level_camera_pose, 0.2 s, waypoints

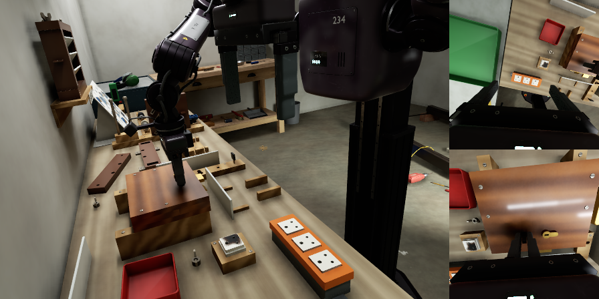R -146 323 653, 0 100 1, -34 -1 94, 12. L 32 91 391, 0 100 0, -49 0 87, 110. Base. Camera 445, -4 37 93, 99 11 0
R464581413500600501466499594012 L508523348500600500451500587110 B500500500

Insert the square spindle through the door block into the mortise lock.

R464581413500600500466500594019
